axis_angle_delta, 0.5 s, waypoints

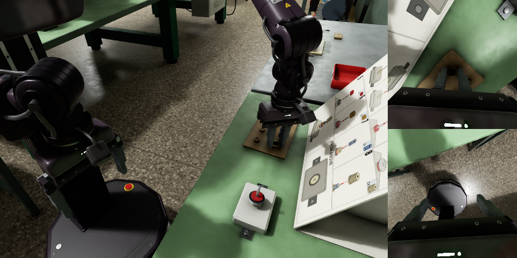R 362 -100 119, 0 0 -100, 0 -100 0, 110. L 543 316 22, 0 0 -100, -69 -73 0, 23. Base. Camera 696 -209 490, -50 59 -63, 79 62 -4

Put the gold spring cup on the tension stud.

right position: 0.0 0.0 0.0; rotation: 0.99 0.10 -0.02 0.1
left position: 0.0 -0.2 3.3; gripper: 1.8
base: 0.0 0.0 0.0
